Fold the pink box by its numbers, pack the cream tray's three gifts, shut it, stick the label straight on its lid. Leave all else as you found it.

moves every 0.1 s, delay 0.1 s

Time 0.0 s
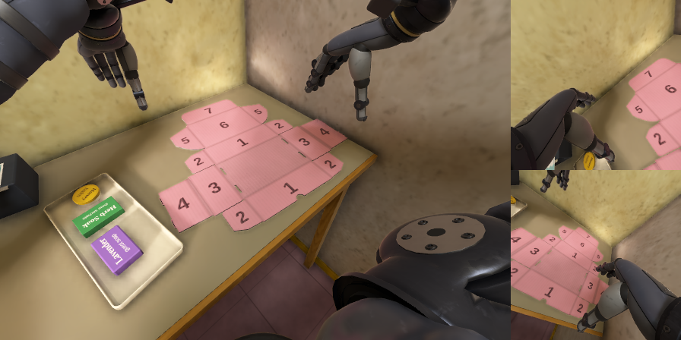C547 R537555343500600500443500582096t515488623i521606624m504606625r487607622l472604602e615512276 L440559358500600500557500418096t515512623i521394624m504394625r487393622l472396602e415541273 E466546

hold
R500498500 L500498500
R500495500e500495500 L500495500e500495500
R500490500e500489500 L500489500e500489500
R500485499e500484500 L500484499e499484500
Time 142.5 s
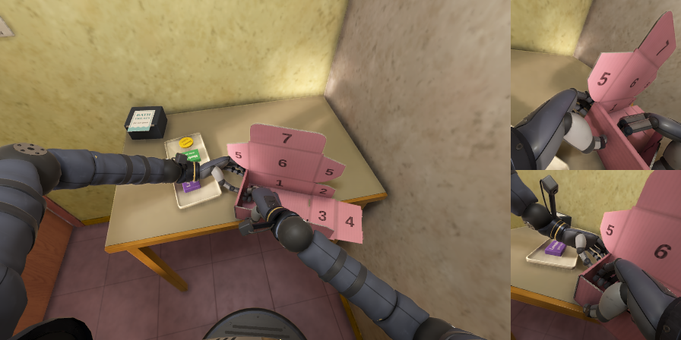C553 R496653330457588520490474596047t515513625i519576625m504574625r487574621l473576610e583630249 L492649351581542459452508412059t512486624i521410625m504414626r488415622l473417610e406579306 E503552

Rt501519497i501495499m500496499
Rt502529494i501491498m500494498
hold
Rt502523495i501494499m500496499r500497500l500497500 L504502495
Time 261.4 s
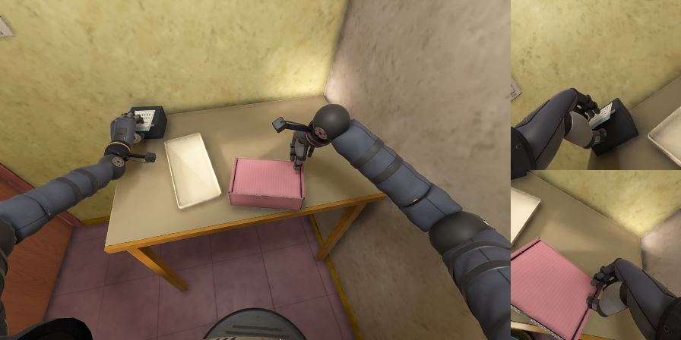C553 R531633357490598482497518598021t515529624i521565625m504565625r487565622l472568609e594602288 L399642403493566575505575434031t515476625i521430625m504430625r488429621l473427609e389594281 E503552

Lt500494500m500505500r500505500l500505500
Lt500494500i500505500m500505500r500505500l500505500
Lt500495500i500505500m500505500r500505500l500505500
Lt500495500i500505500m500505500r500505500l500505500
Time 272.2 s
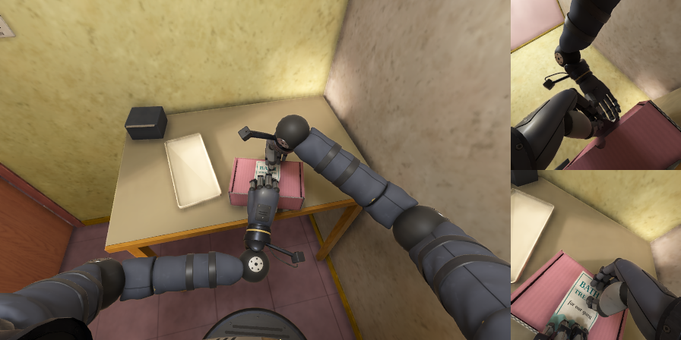C553 R512640360490598484497516599019t515529624i521563625m504563624r488565622l472568609e580605293 L512636341506542590484590459000t515459624i521446625m504446625r487449621l473448609e426625274 E503552

Lt500504500i500495500m500495500r500495500l500495500
Ri501507502m499510504 L500499503t500514500i500488500m500488500r500486500l500485500
Ri501508502 L500499503t501520499i500485500m500486500l500482500
Rm499510504 L500498503t501520499m500489501r500490500
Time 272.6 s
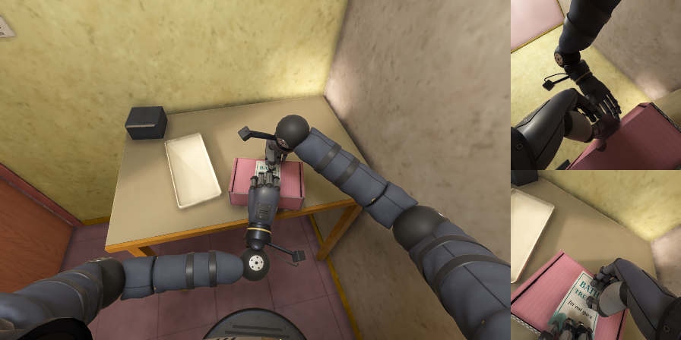C553 R512640360490598484497516599019t515529624i521563625m504563625r488566622l472568609e580605293 L512635341507542590484590459018t515469624i521437625m504437625r487438621l473436610e426625275 E503552

Rm499511504 L500498503t500514499r500492500l500493499
Ri500508501 L500498502t499508499
Rm500511504 L500499502t498503499m500499500
Ri500508501m500512504r500500501 L500499501t498500500l500499500
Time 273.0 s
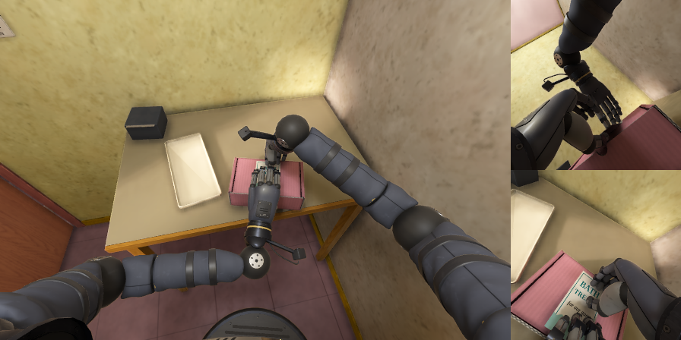C553 R512640359490598484497516599020t515529624i521564625m504563625r488566622l472568609e580605293 L512634342507542591484590459043t517486623i521428625m504429625r487428621l473426609e426625275 E503552

L500499499500500500500t498498501
L500499497t498497501
Rm500513504r499500500 L499500492t498496500
Ri501507502m500513505 L499500487t498495500
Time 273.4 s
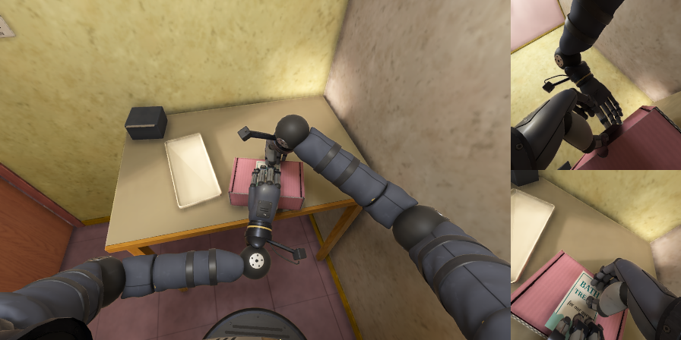C553 R512640359491598484497516599020t515529624i521565625m504563625r488566622l472568609e580605293 L513634342507542591484590460041t516484624i521428625m504428625r487427621l473425609e426625275 E503552

L498500483t498496500
Rm500514505r500501500 L494498482t499497500
Rr501500500 L485495486t501498500
L476490489e474493495
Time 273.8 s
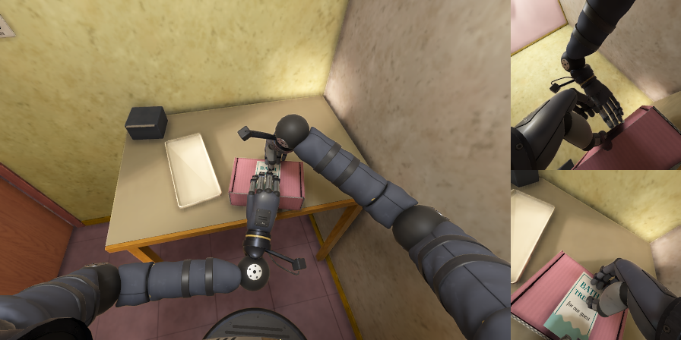C553 R512640360490598485497515599022t515529624i521567626m504565625r487566622l472568609e580605294 L511633335507542591484590460036t514479624i521428625m504428625r487427621l473425609e422626271 E503552

L467487490e466489495
Ri500504501 L463485491e463486493
Rm499512504 L469487493e470488493
Ri500503500 L480491497e480491496
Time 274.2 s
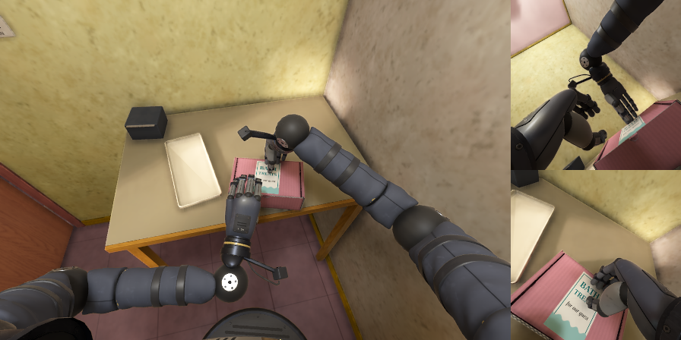C553 R512639360490598485497515599022t515529624i521567626m504565625r488566622l472568609e580605294 L497627329507542591484590460035t515479624i521428625m504428625r487427621l473425609e407620268 E503552

L491497500
L497500502
Ri500502500
Ri500502501
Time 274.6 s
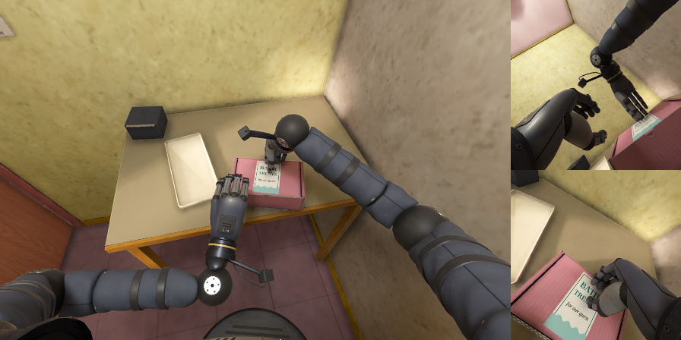C553 R512639360490598484497515599022t515529624i521566626m504565625r488566622l472568609e580605294 L493625328507542591484590460035t515479624i521428625m504428625r487427621l473425609e405619267 E503552

hold
Ri500501501
L501501503
L501502504
Ri500501500
Ri500501500m500512505
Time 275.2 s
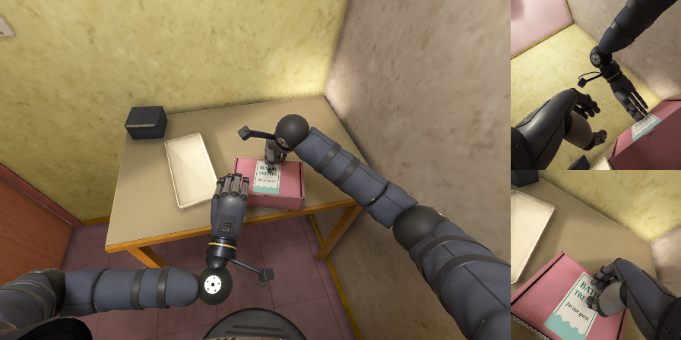C553 R512639360490598485497515599021t515529624i521566626m504564625r488566622l472568609e580605294 L493625329507542591484590460035t515479624i521428625m504428625r487427621l473425609e405619267 E503552

Ri500500501
Ri500499500
R502508497 L496500502
R501501495 L486497502
R500496491498501500500 L477494501
R498496484499502500500m499509503 L473493500
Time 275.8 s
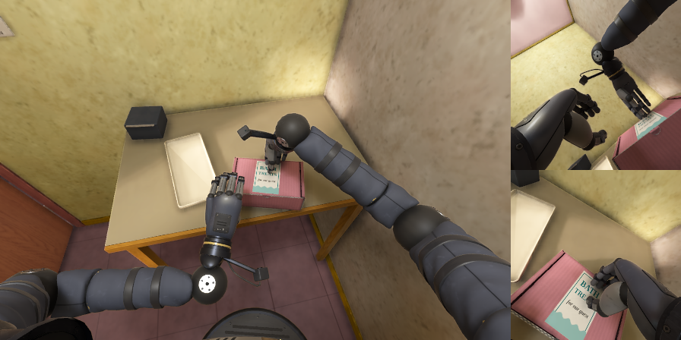C553 R512638357491598483498516599025t515529624i521565626m504572629r488566622l472568609e580605293 L487624328506542591484590459035t515479624i521428625m504428625r487427621l473425609e400616265 E503552

R497499480499502500500m499504501 L474494500
R498505484e504503494 L476494499
R500509492m500497499e504502496 L480495500
R501511497m500495499 L487497501
